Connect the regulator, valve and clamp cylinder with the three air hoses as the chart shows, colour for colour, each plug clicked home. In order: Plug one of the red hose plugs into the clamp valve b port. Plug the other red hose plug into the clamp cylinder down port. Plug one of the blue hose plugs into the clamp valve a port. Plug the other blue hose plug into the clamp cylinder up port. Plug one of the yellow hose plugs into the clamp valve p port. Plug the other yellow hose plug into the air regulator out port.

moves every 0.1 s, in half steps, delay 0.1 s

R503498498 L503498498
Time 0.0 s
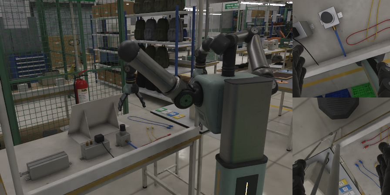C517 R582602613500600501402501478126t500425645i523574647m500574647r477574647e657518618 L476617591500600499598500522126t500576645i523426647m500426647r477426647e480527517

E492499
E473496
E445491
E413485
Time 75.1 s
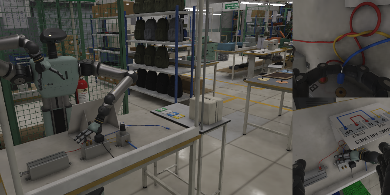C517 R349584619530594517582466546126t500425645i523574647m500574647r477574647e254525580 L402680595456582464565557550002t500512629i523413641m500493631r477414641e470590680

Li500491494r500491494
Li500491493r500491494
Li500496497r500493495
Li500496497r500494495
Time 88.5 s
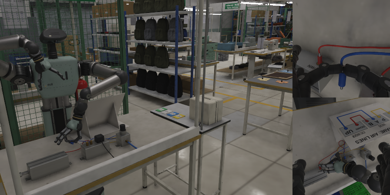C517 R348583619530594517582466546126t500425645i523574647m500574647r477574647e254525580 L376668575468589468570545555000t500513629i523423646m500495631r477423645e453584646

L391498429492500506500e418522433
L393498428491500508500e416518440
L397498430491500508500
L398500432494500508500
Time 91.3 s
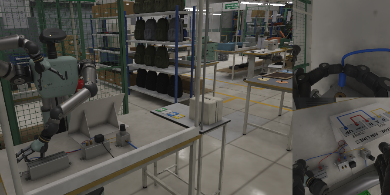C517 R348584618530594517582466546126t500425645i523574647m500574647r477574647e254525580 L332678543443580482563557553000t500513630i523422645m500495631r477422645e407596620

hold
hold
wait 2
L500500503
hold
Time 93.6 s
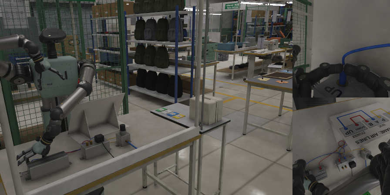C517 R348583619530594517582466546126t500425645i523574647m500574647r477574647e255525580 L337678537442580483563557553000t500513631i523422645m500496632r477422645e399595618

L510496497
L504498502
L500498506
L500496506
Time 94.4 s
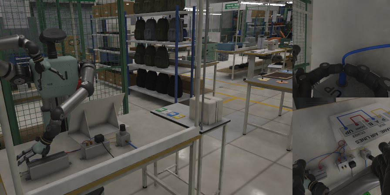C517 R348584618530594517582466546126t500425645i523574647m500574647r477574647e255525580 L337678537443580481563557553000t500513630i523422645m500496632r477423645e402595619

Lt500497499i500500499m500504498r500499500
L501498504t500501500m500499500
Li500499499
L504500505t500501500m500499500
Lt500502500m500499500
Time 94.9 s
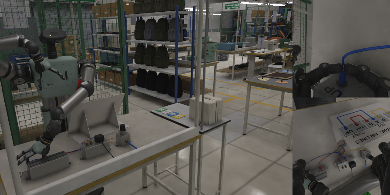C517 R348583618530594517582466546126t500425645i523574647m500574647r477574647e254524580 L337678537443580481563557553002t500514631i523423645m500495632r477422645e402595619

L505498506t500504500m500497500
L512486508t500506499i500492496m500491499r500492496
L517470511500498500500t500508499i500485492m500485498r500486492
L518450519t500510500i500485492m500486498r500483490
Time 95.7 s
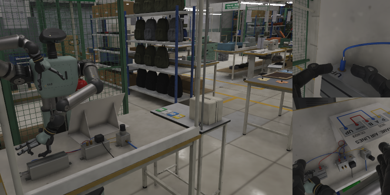C517 R348584618530594517582465546126t500425645i523574647m500574647r477574647e254525580 L343666543446580476559557558029t500525630i523401633m500478631r477404634e421592624

L589466572500434497500r500496497
L594476575503436495500i500496496
L596480574508442494500i500497497
L596484571509448492500
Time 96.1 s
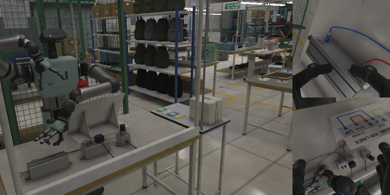C517 R349583619530594517582466546126t500425645i523574647m500574647r477574647e254525580 L363659557465582455528555579027t500523629i523400631m500478631r477397629e444595639

L599488571512454493500i500496497e548468541
L598490570515460496500e543458539
L599492571516462494500i500497497e542462541
L599496571517464496500i500499499e538456542
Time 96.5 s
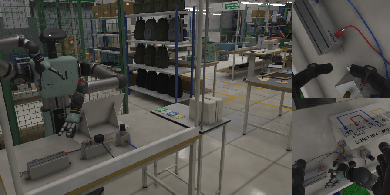C517 R348583618530594517582465546126t500425645i523574647m500574647r477574647e254524580 L385656572485587453499548588027t500523629i523398630m500478631r477397629e455590650

L600494570519466497500e539438546
L602496571519466497500e533430548
L600500573519464497500e532438551
L596510574523464499500e523448546
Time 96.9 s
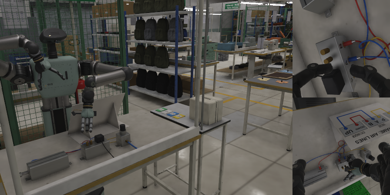C517 R348583619530594517582466546126t500425645i523574647m500574647r477574647e254525580 L408655587499592462476537590027t500523629i523397629m500478631r477397629e464578661

L594520575526462499500e517454538
L574538566527466498500e506478516
L551556554529472497500e494490487
L529556541524478498500e488498473
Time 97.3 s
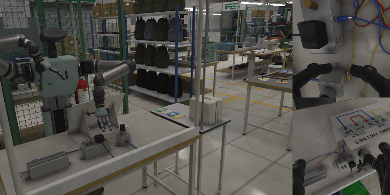C517 R349583619530594517582466546126t500425645i523574647m500574647r477574647e254524580 L427660603508597479453522585027t500523629i523397629m500478631r477397629e468569670

L514538522517486499500
L504522515510494499500
L501506507
hold
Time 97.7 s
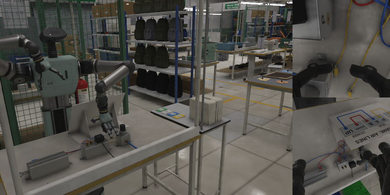C517 R349584618530594517582466546126t500425645i523574647m500574647r477574647e254524580 L432670609510599494443510581027t500523629i523397629m500478631r477397629e467570666

hold
hold
hold
L497498500
L496498498
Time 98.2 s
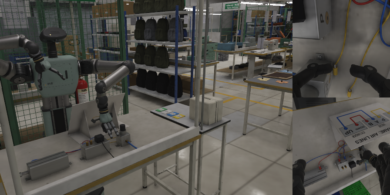C517 R349584619530594517582466546126t500425645i523574647m500574647r477574647e254524580 L432670610510599494443511582027t500523629i523397629m500478631r477397629e467570666

hold
hold
hold
Re501510502 L504512499500500503500
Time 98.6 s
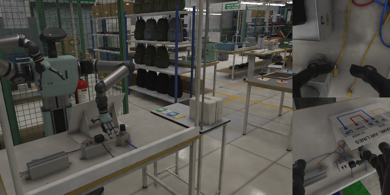C517 R348584619530594517582466546126t500425645i523574647m500574647r477574647e254524580 L431670609510599494443511582027t500523629i523397629m500478631r477397629e466570666

L507528496498500504500
L509540498498500504500
L506546498500500503500
L501548502
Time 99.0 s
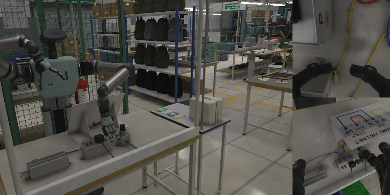C517 R349583619530594517582466546126t500425645i523574647m500574647r477574647e254525580 L433677608507600494443509581027t500523629i523397629m500478631r477397629e467574667

L498546501
L498536501
L498524501
L500518503
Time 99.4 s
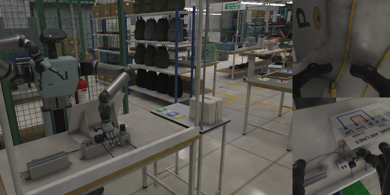C517 R349584619530594517582466546126t500425645i523574647m500574647r477574647e254525580 L433686608507600494443509581027t500523629i523397629m500478631r477397629e466580665

L500514503
L498508501
hold
Lt500501502
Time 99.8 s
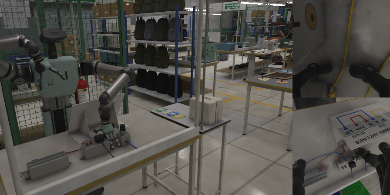C517 R348583619530594517582466546126t500425645i523574647m500574647r477574647e254525580 L433688609507600494443509582026t500522627i523397629m500478631r477397629e466581665

hold
Lt500500502m500502500
Lt500497502m500505500
hold
Lm500505500
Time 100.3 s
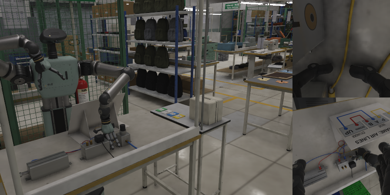C517 R348584619530594517582466546126t500425645i523574647m500574647r477574647e254525580 L433688609507600494443509582024t500522627i523397629m500480631r477397629e466581665

Lt500497501m500505500
Lm500505500
Lm500505500
Lt500498502m500505500
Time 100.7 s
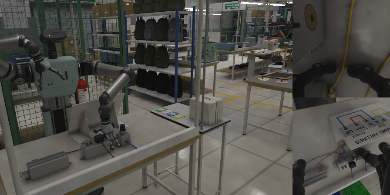C517 R348584619530594517582466546126t500425645i523574647m500574647r477574647e254525580 L433688608507600494443509582015t500518627i523397629m500486631r477397629e466581665

Lt500497502m500505500
Lm500505500
Lt500497501m500505500
Lt500497501m500505500
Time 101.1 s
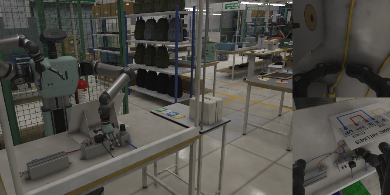C517 R348583619530594517582466546126t500425645i523574647m500574647r477574647e254525580 L433688608507600494443509582007t500516628i523397629m500491631r477397629e466581665

Lt500497501
L501504502t500497501m500505500
Lt500497501m500505500
Lt500496501
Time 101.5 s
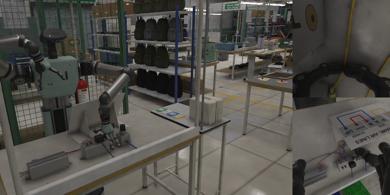C517 R348583619530594517582466546126t500425645i523574647m500574647r477574647e254525580 L433688608507600494443509582000t500513628i523397629m500495631r477397629e466581665

Lt500496501
Lt500499500i500501501m500504498
Lt500497498i500505504m500507495r500503502
Lt500495497i500506505m500510493r500507506
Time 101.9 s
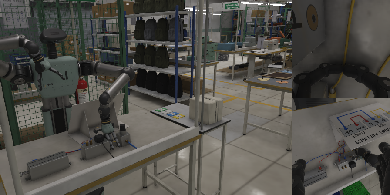C517 R348583619530594517582466546126t500425645i523574647m500574647r477574647e254525580 L433688608507600494443509582000t500512629i523397629m500496632r477397629e466581665

Li500506505m500510494
Li500506505r500506505
Li500506505r500506505
Li500507505r500506505
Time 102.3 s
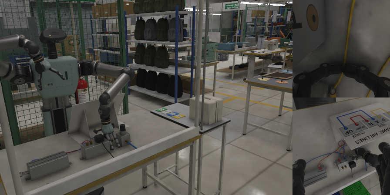C517 R348584619530594517582466546126t500425645i523574647m500574647r477574647e254525580 L433688608507600494443509581000t500512628i523403634m500496631r477404635e466581665

Li500507505r500507505
L500500503i500506504m500511493r500504503
L500486503499500498500t500492496i500506503m500515490e503484500
L500468503496500498500
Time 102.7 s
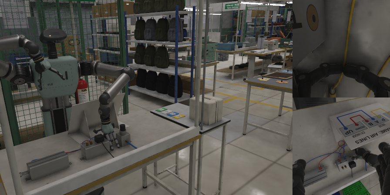C517 R348584619530594517582466546126t500425645i523574647m500574647r477574647e254525580 L433688608507600494443509581000t500512628i523410639m500496631r477411640e466581665

L498450504495500497500i500504502
L498444504493502495500i500506503
L497444503489510493500i500506503
L496442501484520490500
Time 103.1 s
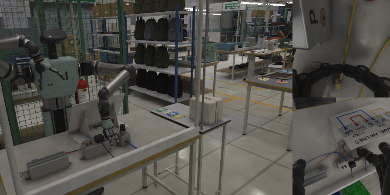C517 R349583619530594517582466546126t500425645i523574647m500574647r477574647e254525580 L433679609509599490444514581000t500512628i523416642m500497631r477411640e468576668

L495440504476534487500i500504501
L495442504472544485500i500502501
L494456505477560491500e523492583
L494472505485572497500e520496593
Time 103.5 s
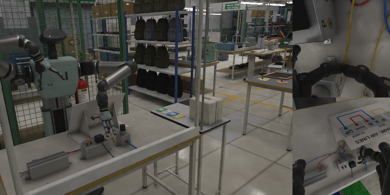C517 R349584618530594517582466546126t500425645i523574647m500574647r477574647e254525580 L432666608513595470466532588000t500512628i523422645m500497631r477411640e471571678

L495486504493578501500
L497496503498580501500
L497500503501582502500t500491495
L495500504503580500500
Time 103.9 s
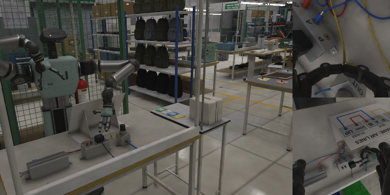C517 R349584619530594517582466546126t500425645i523574647m500574647r477574647e254525580 L431663609494592462519539590000t500512628i523422645m500497631r477411640e474572695

L494502505506576498500m500515490e499488483
L492504506507566496500e495484463
L491506508508550494500
L492508509508532494500
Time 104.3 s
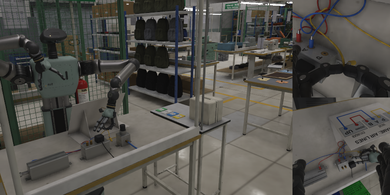C517 R349583619530594517582466546126t500425645i523574647m500574647r477574647e254525580 L430663610476594474565535568000t500512629i523422645m500497631r477411640e474570693

L494506508
L495500504502504499500
hold
hold
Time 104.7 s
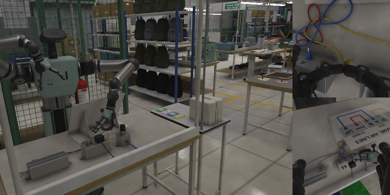C517 R349584619530594517582466546126t500425645i523574647m500574647r477574647e254525580 L429665611476595481575531559000t500512629i523422645m500497631r477411640e473569689

hold
hold
hold
hold
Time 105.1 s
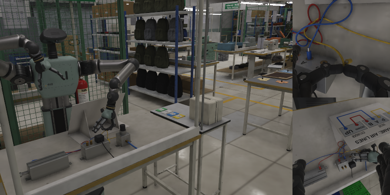C517 R349583619530594517582466546126t500425645i523574647m500574647r477574647e254525580 L429665611476595481575531559000t500512629i523422645m500497631r477411640e473569689

hold
hold
hold
hold
